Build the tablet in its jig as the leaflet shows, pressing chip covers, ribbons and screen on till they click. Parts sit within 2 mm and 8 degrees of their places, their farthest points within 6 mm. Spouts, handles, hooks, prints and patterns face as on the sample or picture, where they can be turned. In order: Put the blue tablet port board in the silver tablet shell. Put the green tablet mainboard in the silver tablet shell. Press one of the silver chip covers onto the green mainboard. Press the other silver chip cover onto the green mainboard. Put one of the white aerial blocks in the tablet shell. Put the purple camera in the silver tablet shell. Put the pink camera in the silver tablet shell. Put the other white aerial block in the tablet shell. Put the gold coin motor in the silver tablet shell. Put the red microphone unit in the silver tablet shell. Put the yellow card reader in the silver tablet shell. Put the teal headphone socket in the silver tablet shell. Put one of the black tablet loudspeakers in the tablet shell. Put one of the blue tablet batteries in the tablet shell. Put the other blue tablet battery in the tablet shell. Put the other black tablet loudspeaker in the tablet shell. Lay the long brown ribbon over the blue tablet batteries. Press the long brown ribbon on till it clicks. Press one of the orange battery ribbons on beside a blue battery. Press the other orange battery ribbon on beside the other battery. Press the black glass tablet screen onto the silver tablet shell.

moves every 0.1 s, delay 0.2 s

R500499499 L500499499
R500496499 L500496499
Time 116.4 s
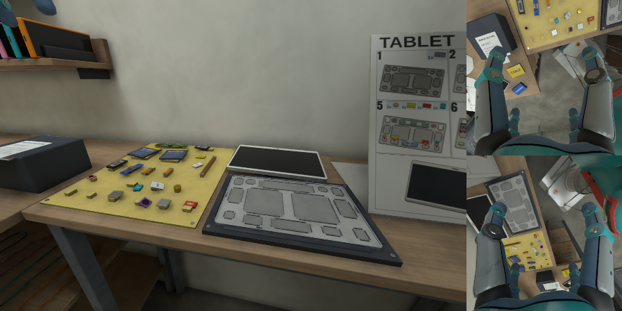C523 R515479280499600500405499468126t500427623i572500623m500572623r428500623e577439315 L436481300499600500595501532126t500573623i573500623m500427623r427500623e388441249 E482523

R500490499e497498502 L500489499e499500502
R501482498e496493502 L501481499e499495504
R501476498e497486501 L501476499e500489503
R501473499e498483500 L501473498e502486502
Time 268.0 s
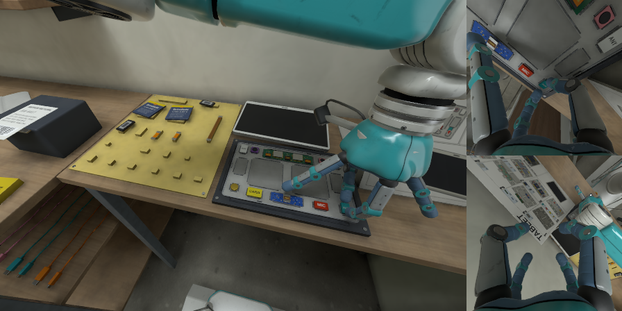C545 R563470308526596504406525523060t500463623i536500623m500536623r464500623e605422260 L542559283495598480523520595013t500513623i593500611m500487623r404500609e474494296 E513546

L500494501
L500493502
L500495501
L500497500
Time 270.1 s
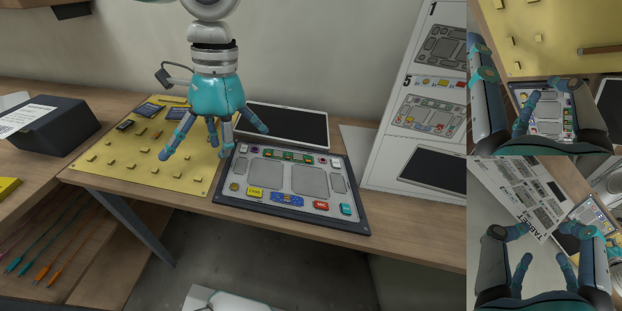C545 R563469308526596504406525523060t500463623i536500623m500536623r464500623e605422260 L490554309498599490455508589019t500516623i593500611m500484623r404500609e420487312 E513546

L454499521503483501500
L454499522503483501500
L454499522503483500500
L454498521503483500500e467488485
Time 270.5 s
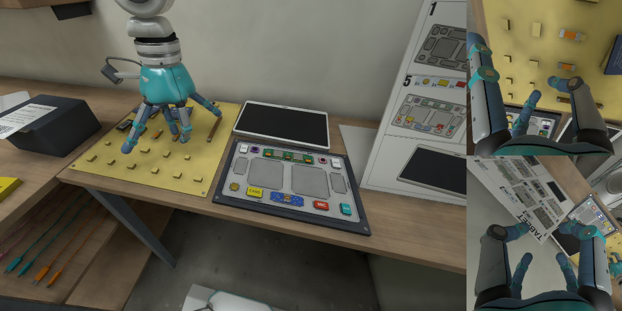C545 R563469308526596504406525523060t500463623i536500623m500536623r464500623e605422260 L470554319499600494433504574019t500516623i593500611m500484623r404500609e401484308 E513546

L455499521502483500500e471487485
L456500521502483500500
L459502519502485500500
L469504514502488500500
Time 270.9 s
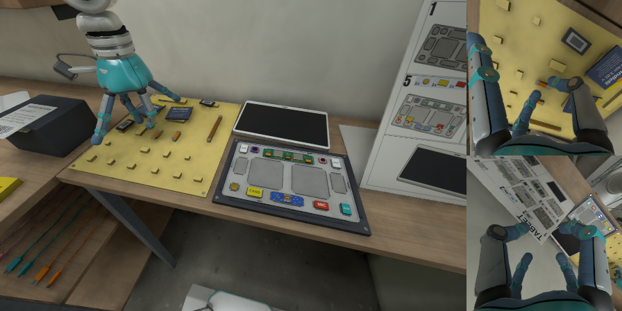C545 R563469308526596504406525523060t500463623i536500623m500536623r464500623e605422260 L449554329500600498416501554019t500516623i593500611m500484623r404500609e386479301 E513546

L480506509502491500500
L490504504
hold
hold
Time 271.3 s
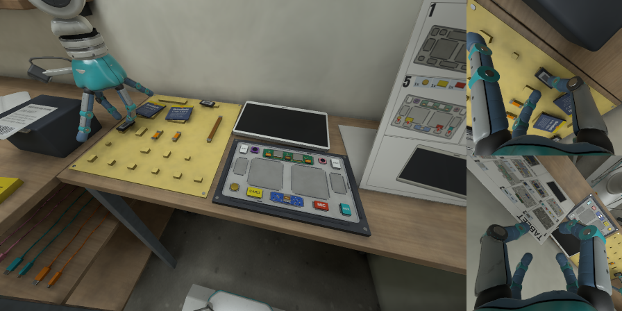C545 R563470308526596504406525523060t500463623i536500623m500536623r464500623e605422260 L436556335501600500407500537019t500516623i593500611m500484623r404500609e379478296 E513546

hold
L501502500
L501506500
L500506499
L499503499
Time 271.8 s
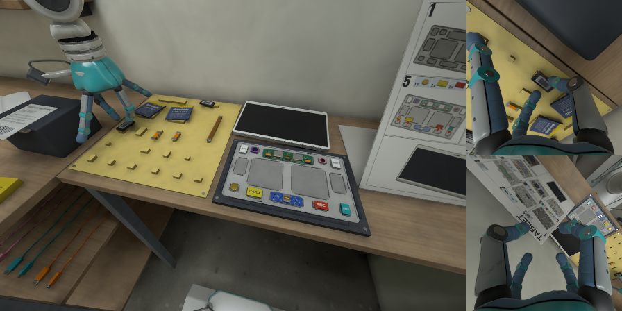C545 R563470308526596504406525523060t500463623i536500623m500536623r464500623e605422260 L435557336500600501407500537019t500516623i593500611m500484623r404500609e379479296 E513546

hold
L500499499
Lt500495500m500504500
Lt500494500m500505500
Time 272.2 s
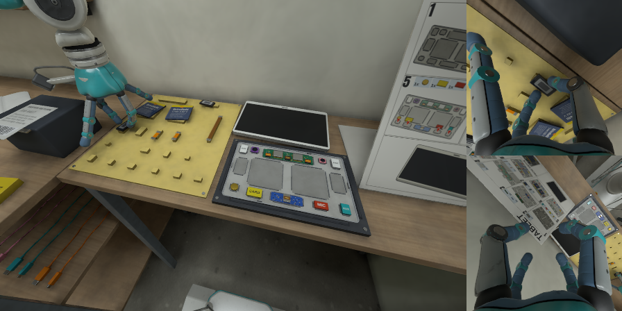C545 R563470308526596504406525523060t500463623i536500623m500536623r464500623e605422260 L435560336500600501407500537019t500516623i593500611m500484623r404500609e380480296 E513546

Lm500505500
Lt500498499m500502499
Lt500496498i502500498m500506497r502500502
Li500500499m500505497r504500503
Lt500496498i499500501m500506498r504500504
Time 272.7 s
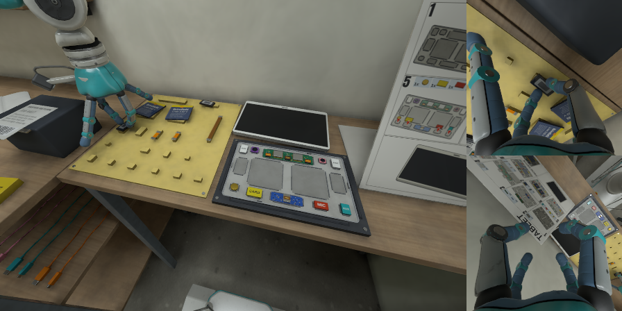C545 R563470308526596504406525523060t500463623i536500623m500536623r464500623e605422260 L435559336500600501407500537012t500512624i593500611m500486624r404500609e380480296 E513546

Lr504500503
Lr505500503
Li500500499m500504498r504500503
Lr504500503
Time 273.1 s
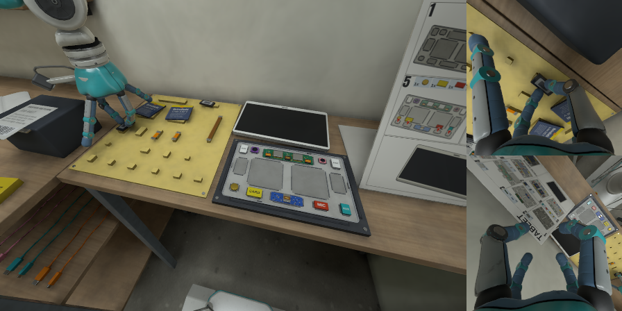C545 R563470308526596504406525523060t500463623i536500623m500536623r464500623e605422260 L435559336500600501407500537007t500510622i591500613m500489623r408500612e380480296 E513546

hold
Li496500503
L500498500i498500502
L501492499
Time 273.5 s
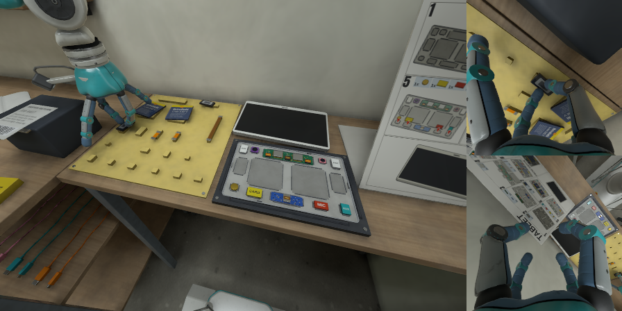C545 R563470308526596504406525523060t500463623i536500623m500536623r464500623e605422260 L435559336500600501407500537007t500510622i590500613m500489623r413500615e380480296 E513546

L505485498i498500502
L519484492500499500500
L535488486
L545493483500499500500i502500499
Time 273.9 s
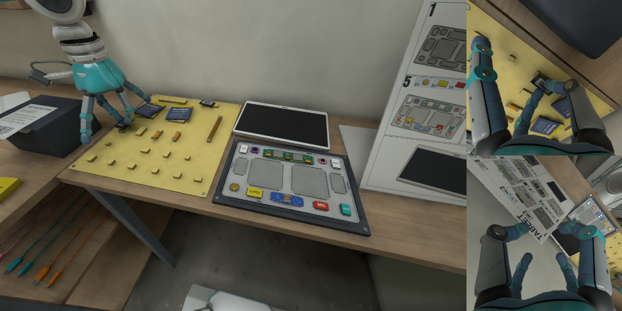C545 R563470308526596504406525523060t500463623i536500623m500536623r464500623e605422260 L436557335500600501407500537007t500510622i588500615m500489623r413500616e380478296 E513546

L548496482500498500500
L549498480500498500500
L550499480500498500500e536510517
L550499481500498500500
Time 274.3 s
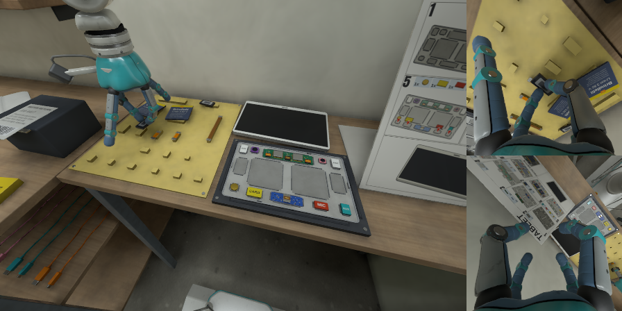C545 R563470308526596504406525523060t500463623i536500623m500536623r464500623e605422260 L454554329500600500406500535007t500510622i589500615m500489623r413500616e389481302 E513546

L550498481500498499500
L550499480
L549499480501498500500
L549499480
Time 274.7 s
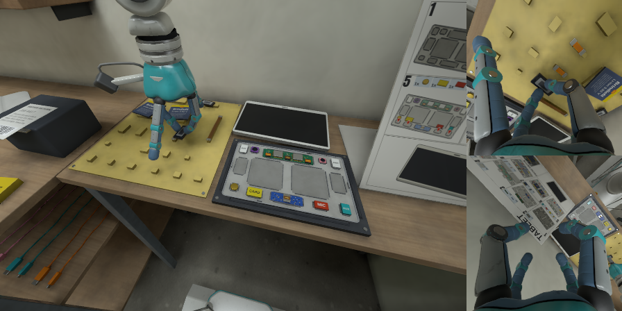C545 R563469308526596504406525523060t500463623i536500623m500536623r464500623e605422260 L476553320501600500405500532007t500510622i588500615m500489623r413500616e405486309 E513546

L549498481500498500500
L549498481500498499500
L550498481500498499500
L549499481
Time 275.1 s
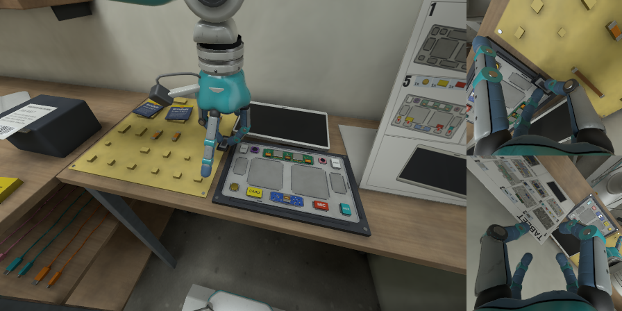C545 R563469308526596504406525523060t500463623i536500623m500536623r464500623e605422260 L498554312500600501404500529007t500510622i588500615m500489623r413500616e426491311 E513546

L549499480501498500500
L549499480
L549499481500498499500e549498484
L548500482500498499500
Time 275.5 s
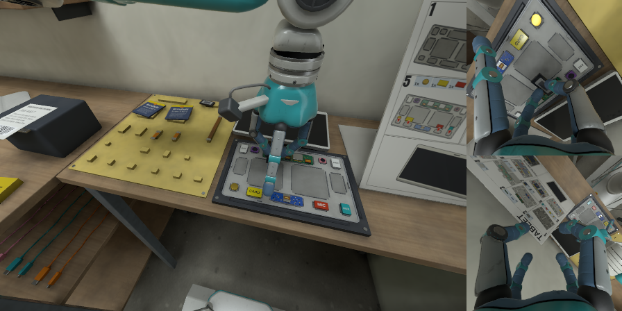C545 R563469308526596504406525523060t500463623i536500623m500536623r464500623e605422260 L520554304500600501404500526007t500510622i588500615m500489623r413500616e448493308 E513546

L542503483
L529508487
L516511493500499499500
L506508498
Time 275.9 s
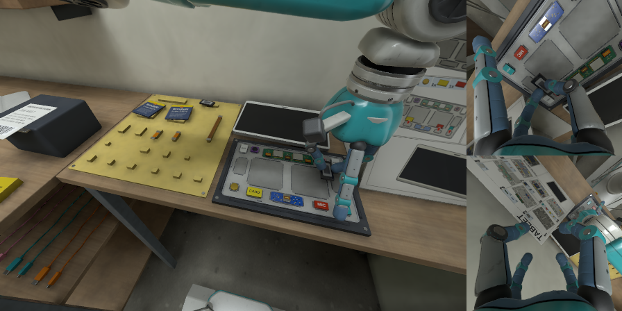C545 R563469308526596504406525523060t500463623i536500623m500536623r464500623e605422260 L540555297501600501403500524007t500510622i588500615m500489623r413500616e468492300 E513546

hold
hold
hold
hold
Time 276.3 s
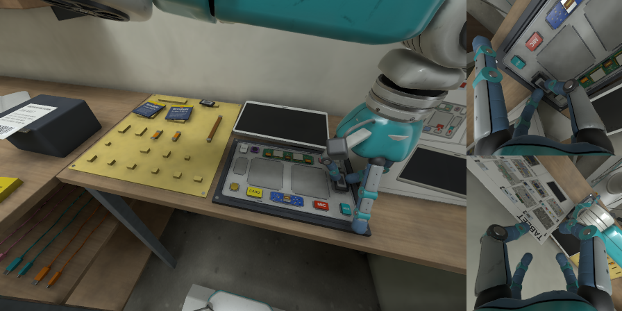C545 R563469308526596504406525523060t500463623i536500623m500536623r464500623e605422260 L545558295501600501403501523007t500510622i588500615m500489623r413500616e473494296 E513546

L499500499501500500500
L499501499
L500501499
L500501499
hold
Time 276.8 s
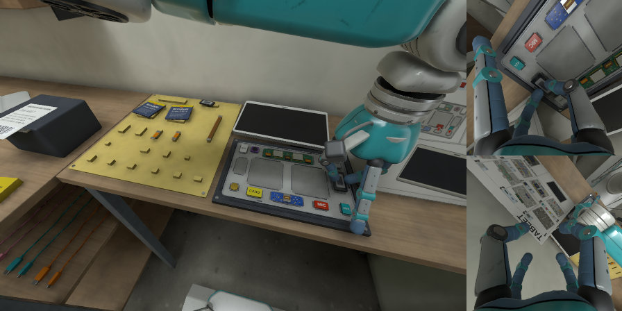C545 R563469308526596504406525523060t500463623i536500623m500536623r464500623e605422260 L545559295501600502403501523007t500510622i588500615m500489623r413500616e472494296 E513546

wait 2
Lt500498499i503500497m500503498r499500499
Lt500501500m500501500r496500497
Lt500503500i504500497m500498500r492500494
Lt500504501i509500492m500497501r491500493
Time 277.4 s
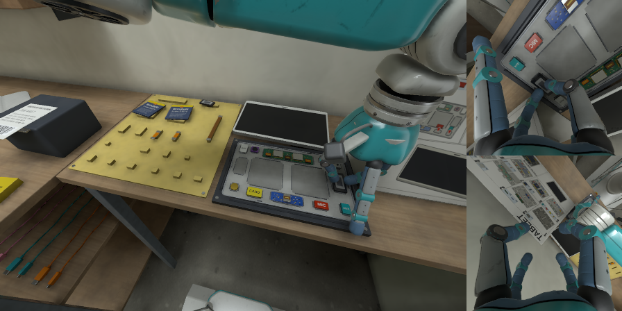C545 R563469308526596504406525523060t500463623i536500623m500536623r464500623e605422260 L545559295501600502403501523007t500510622i588500615m500489622r413500616e473494296 E513546

hold
Li506500494
Li503500497
Li503500497
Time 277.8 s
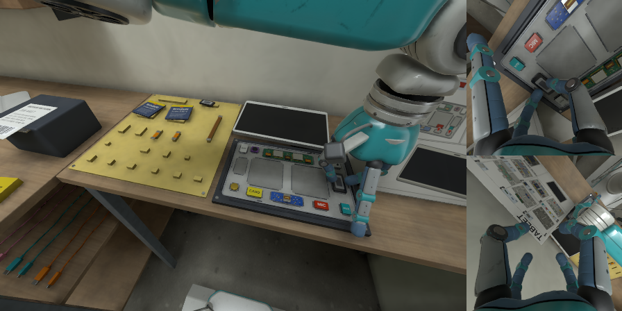C545 R563469308526596504406525523060t500463623i536500623m500536623r464500623e605422260 L545559295501600502403501523013t500513623i592500612m500487623r405500610e473494296 E513546

hold
L498495501
L494487503500499500500
L485485510t500508500m500492500
L471489519500498500500t500516500m500483500
L461493526500497500500t500518500m500481500
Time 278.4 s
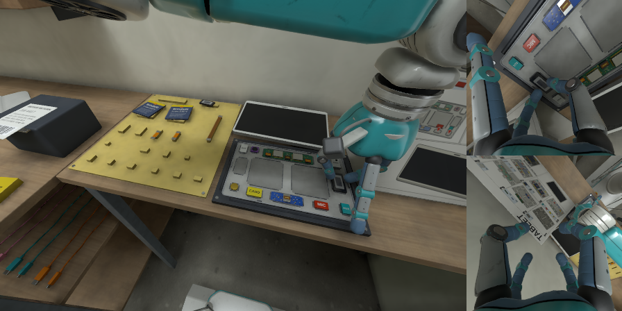C545 R563469308526596504406525523060t500463623i536500623m500536623r464500623e605422260 L543557296501600502403501523014t500514623i592500612m500486623r404500609e471493298 E513546

L458496529500497500500
L457499529500498500500e458497517
L457499529499498500500
L456499529499497501500
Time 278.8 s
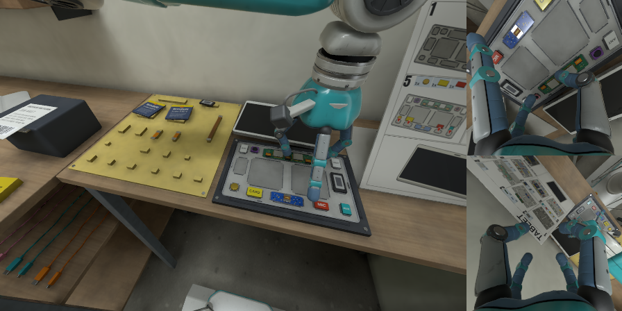C545 R563469308526596504406525523060t500463623i536500623m500536623r464500623e605422260 L528554306501600502402501519048t500531624i592500612m500470623r404500609e456493306 E513546

L456499529500497501500
L457498529500497500500
L457498529500497500500
L457499529500497501500
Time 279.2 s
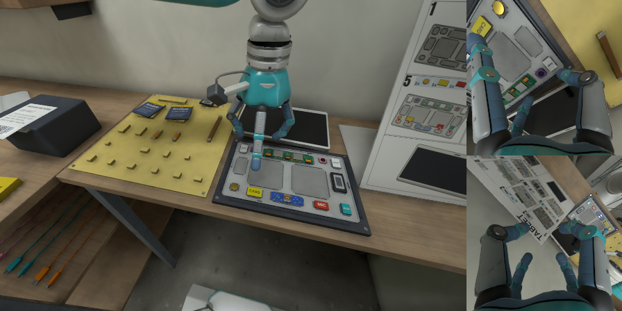C545 R563469308526596504406525523060t500463623i536500623m500536623r464500623e605422260 L509554319501600501401501515053t500533624i592500612m500467623r404500609e437491311 E513546

L457499528500497501500
L457498529500497500500
L457498530500498500500e469491497
L457500529500498500500e474491497
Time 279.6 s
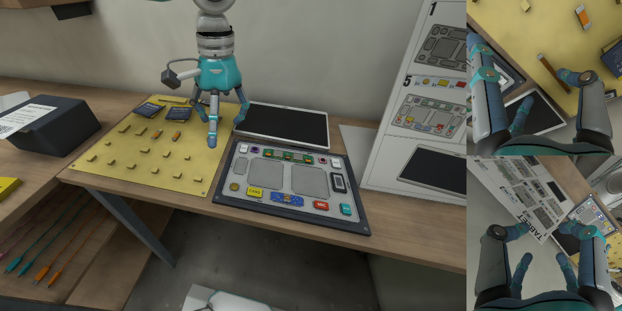C545 R563469308526596504406525523060t500463623i536500623m500536623r464500623e605422260 L490554332500600501401500511053t500533624i592500612m500467623r404500609e421489311 E513546

L460501527500497500500
L466503522
L476505516500498501500
L487505509
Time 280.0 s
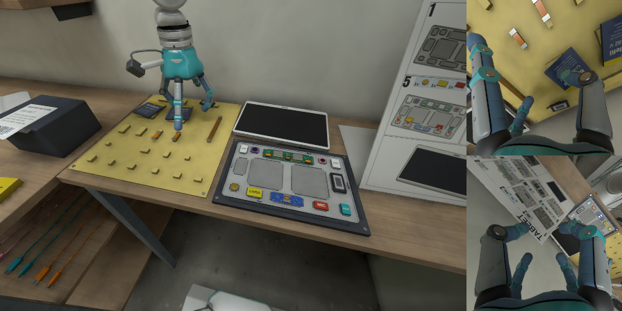C545 R563470308526596504406525523060t500463623i536500623m500536623r464500623e605422260 L471555345501600501400501507053t500533624i592500612m500467623r404500609e409486310 E513546

L495502503
hold
hold
L500502499t500501500m500499500r498500498
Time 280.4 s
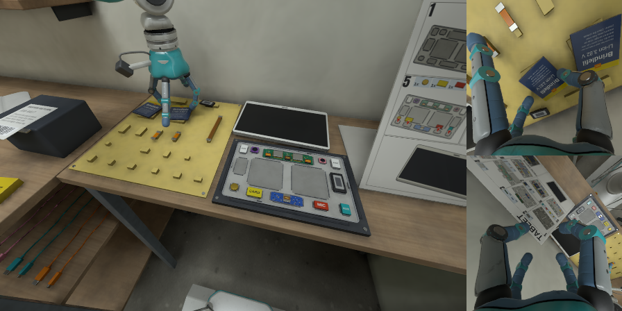C545 R563470308526596504406525523060t500463623i536500623m500536623r464500623e605422260 L464557350500600501400500505053t500533624i592500612m500467623r405500610e406487309 E513546

L499506499
L499506499
L500503500r498500498
hold
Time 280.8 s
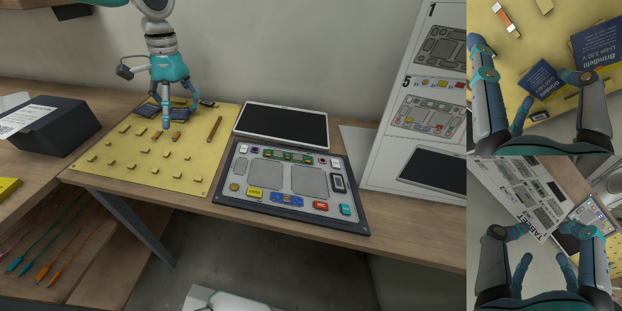C545 R563470308526596504406525523060t500463623i536500623m500536623r464500623e605422260 L464559350500600501400500505055t500534624i592500612m500466623r404500609e407488309 E513546

hold
Lt500495500m500505500
L500499499t500494500r499500499
Lt500494500m500505500
Lt500497499m500503499
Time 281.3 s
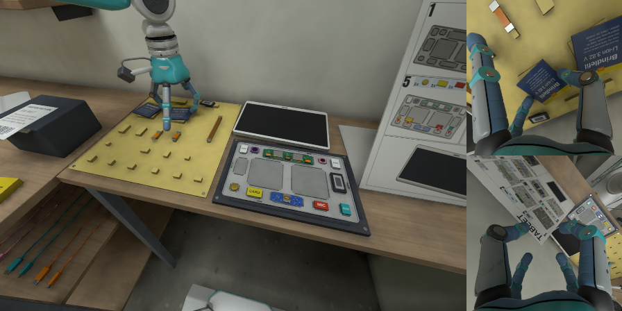C545 R563470308526596504406525523060t500463623i536500623m500536623r464500623e605422260 L464559350500600501400500505054t500533624i592500612m500466623r405500609e407488309 E513546

Lt500493498i503500498m500509498r502500502
Lt500493498i499500500m500511497r504500503
Li497500502r505500504
Li495500504r505500504
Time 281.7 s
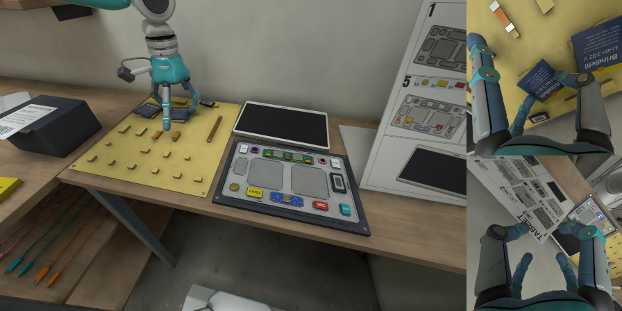C545 R563470308526596504406525523060t500463623i536500623m500536623r464500623e605422260 L464559350500600501400500505044t500528623i592500612m500470623r405500609e407488309 E513546

Li495500504r505500504
Li494500504r506500504
hold
L500499499i497500502r506500504
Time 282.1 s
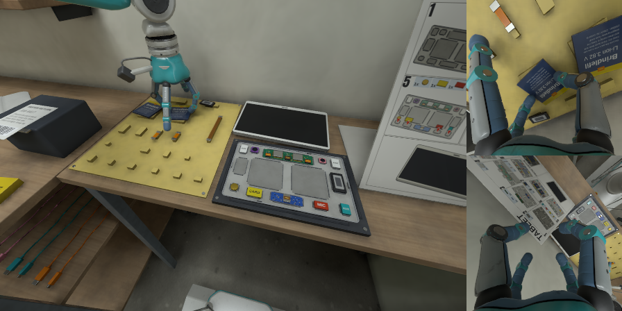C545 R563470308526596504406525523060t500463623i536500623m500536623r464500623e605422260 L464559350500600501400500505044t500527623i589500614m500470623r410500613e407488309 E513546

L500492499i496500502r505500503
L503486497
L514484489500502499500t500494498r504500502
L526487479i497500501r503500502
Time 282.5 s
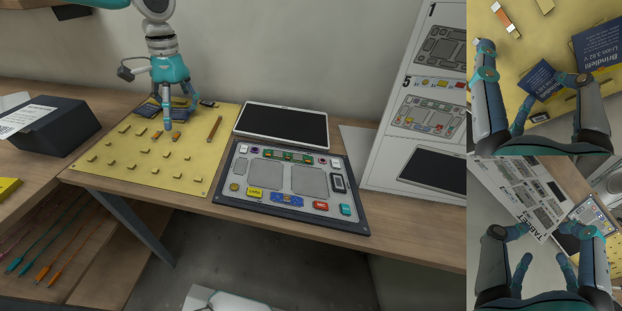C545 R563470308526596504406525523060t500463623i536500623m500536623r464500623e605422260 L464558350500600501400500505044t500528623i584500618m500471623r416500618e407488309 E513546

L535492472500503500500
L538496469500503500500
L539498468500503500500
L539498469500503500500e527503504
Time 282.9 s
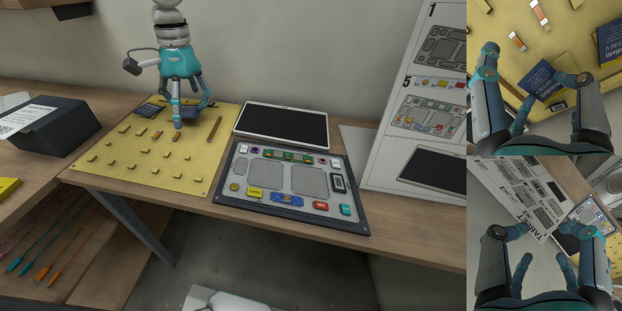C545 R563470308526596504406525523060t500463623i536500623m500536623r464500623e605422260 L474554342500600501400500508044t500528623i579500620m500471623r420500620e410487310 E513546

L539498469500503500500
L540498468500503500500
L539499468500503500500
L539499468500503500500
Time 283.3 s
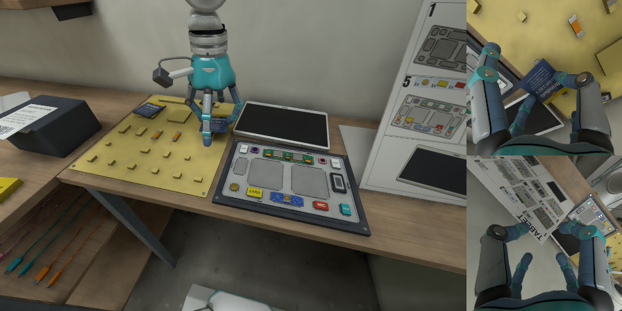C545 R563470308526596504406525523060t500463623i536500623m500536623r464500623e605422260 L492554328500600500401500513044t500528623i579500620m500471623r421500620e422489312 E513546

L539499468500503500500
L539498468500503499500
L538498469500503499500
L538499469500503500500
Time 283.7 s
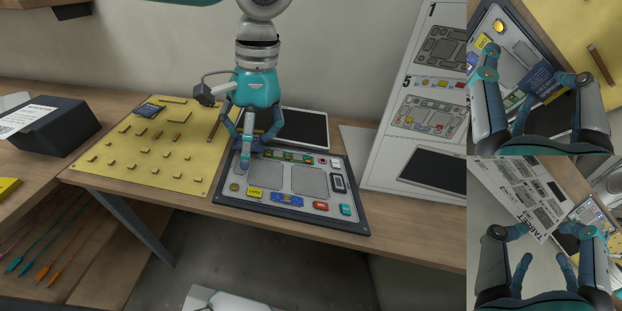C545 R563470308526596504406525523060t500463623i536500623m500536623r464500623e605422260 L509554315500600500402500517044t500528623i579500620m500471623r421500620e437492311 E513546

L537501470500503500500
L533504473500503500500
L523509481
L512511490500501499500
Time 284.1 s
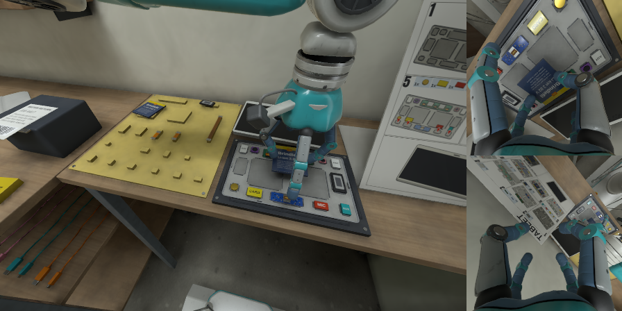C545 R563470308526596504406525523060t500463623i536500623m500536623r464500623e605422260 L526554301500600500402500522044t500528623i579500620m500471623r421500620e454493306 E513546

L504507496
hold
hold
hold
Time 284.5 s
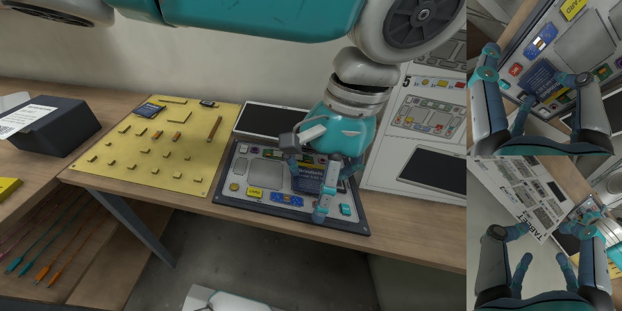C545 R563470308526596504406525523060t500463623i536500623m500536623r464500623e605422260 L533558296501600500403501524044t500528623i579500620m500471623r421500620e461496302 E513546

hold
L499500500
L500501499
L500501499
L500501499
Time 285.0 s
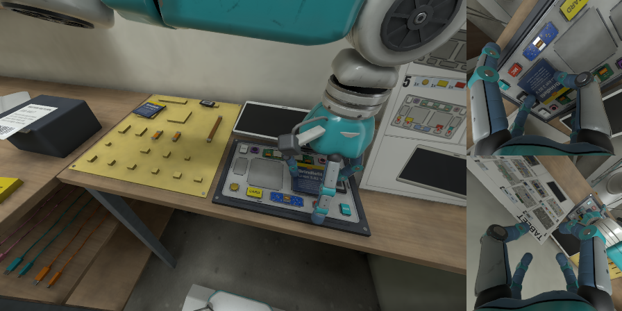C545 R563470308526596504406525523060t500463623i536500623m500536623r464500623e605422260 L533559296501600500403501524044t500528623i579500620m500471623r421500620e461496302 E513546

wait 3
Lt500495498i502500500m500507498r499500499
Lt500499499i508500496m500503499r492500495
Lt500504500i512500493m500498500r489500493
Lt500505500i514500490m500496500r489500493
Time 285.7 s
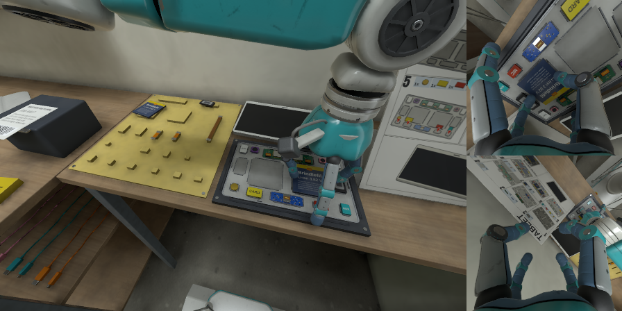C545 R563470308526596504406525523060t500463623i536500623m500536623r464500623e605422260 L533560296501600500403501524044t500528623i580500620m500471623r421500620e461496302 E513546

Lt500505500i509500493r490500492
Li506500495r492500494
Lt500501500i503500497
hold
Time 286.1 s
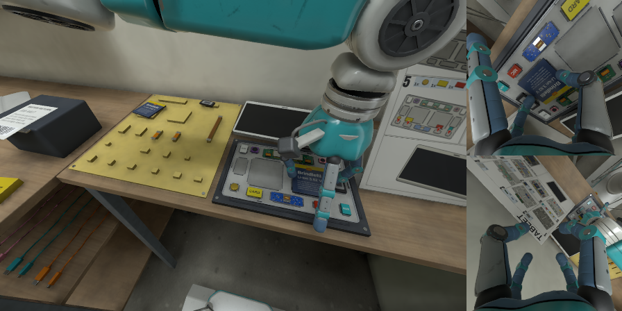C545 R563470308526596504406525523060t500463623i536500623m500536623r464500623e605422260 L533560296501600500403501524050t500532623i593500611m500468623r409500613e461496302 E513546

hold
hold
L496491502i502500498e497493505
L490484506500501500500i502500498m500499500
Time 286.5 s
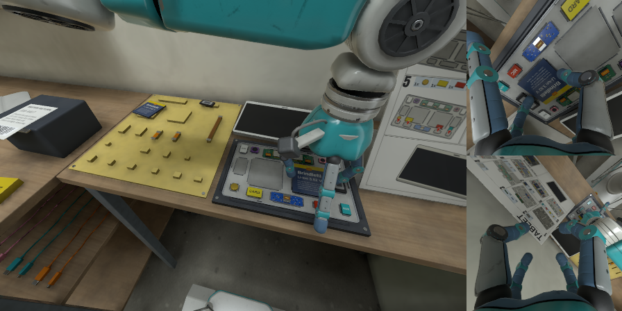C545 R563470308526596504406525523060t500463623i536500623m500536623r464500623e605422260 L533560296501600500403501524053t500533623i594500611m500467623r404500608e461496302 E513546

L478486513500502500500
L466492521500503500500i502500498
L459496526500503500500i502500498
L457497527500503500500i502500498
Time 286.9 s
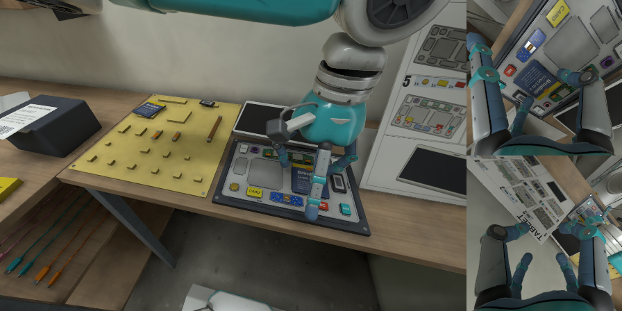C545 R563469308526596504406525523060t500463623i536500623m500536623r464500623e605422260 L528555299501600500403501525053t500533623i592500612m500467623r404500608e456493306 E513546

L457498527500503500500i502500498
L457499527500503500500
L456499527500503501500
L456498528500503501500
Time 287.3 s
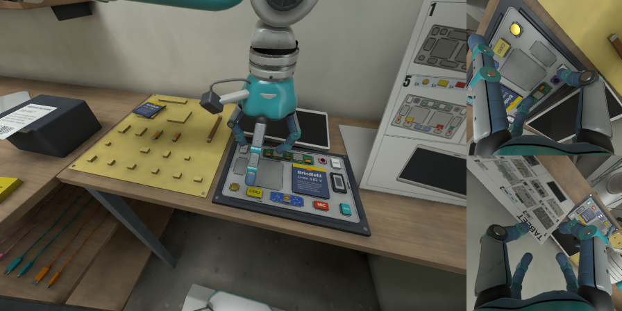C545 R563469308526596504406525523060t500463623i536500623m500536623r464500623e605422260 L509554311501600500405501530054t500533623i591500613m500466623r404500608e437492311 E513546

L457499528500503500500
L458499527500503500500e465490498
L457498527501503500500e467488497
L456498528501503500500
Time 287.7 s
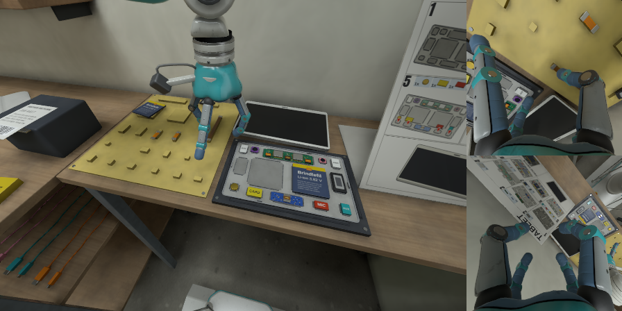C545 R563469308526596504406525523060t500463623i536500623m500536623r464500623e605422260 L490554324501600500406501534054t500533623i590500614m500466623r404500608e419489311 E513546

L456499528500503501500
L457499528500503501500
L457498527500503500500
L457499527500503500500
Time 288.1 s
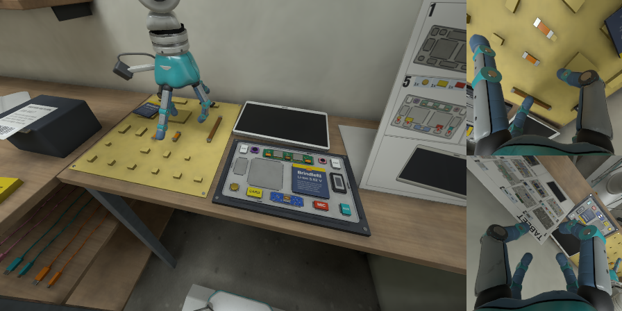C545 R563470308526596504406525523060t500463623i536500623m500536623r464500623e605422260 L471554336500600501408500539054t500533623i590500614m500466623r404500608e405485309 E513546

L458500526500503500500
L462501524501503500500
L472504518501502500500
L481507511500502500500
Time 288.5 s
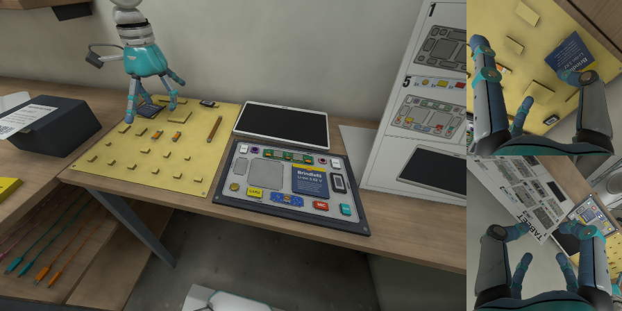C545 R563470308526596504406525523060t500463623i536500623m500536623r464500623e605422260 L452554349500600500410500543054t500533623i590500614m500466623r404500608e396482306 E513546

L491504505
L498500501
hold
hold
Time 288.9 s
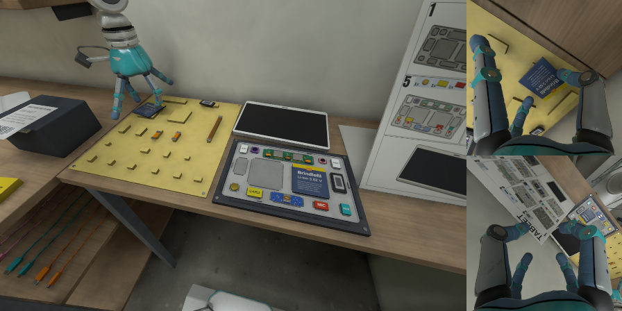C545 R563470308526596504406525523060t500463623i536500623m500536623r464500623e605422260 L443557354501600500411500545054t500533623i590500614m500466623r404500608e393483305 E513546

L500502499
L500506499
L500506499
L499503499
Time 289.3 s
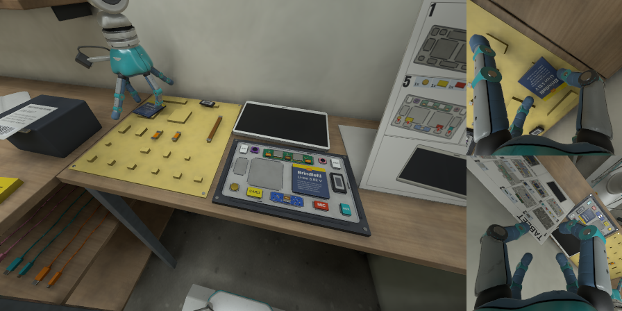C545 R563470308526596504406525523060t500463623i536500623m500536623r464500623e605422260 L443557355501600501411500545054t500533623i590500614m500466623r404500608e394483305 E513546

L499500499
hold
Lt500496500i506500495m500504500
Lt500495500m500505500
